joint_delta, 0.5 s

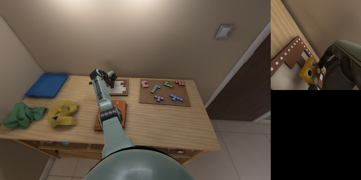R joints -28 46 52 -35 -68 20, 809 248 46, 9 -38 -92, 99 8 6, 28, tips 21 24 132, 22 88 131, 8 54 76, -13 52 67. Torso joints 587. Base. Camera 108 6 765, 66 5 -75, 8 -100 0

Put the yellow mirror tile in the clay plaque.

R487549407472485512484t501510498i501491497m500499501r500500500 B500500500
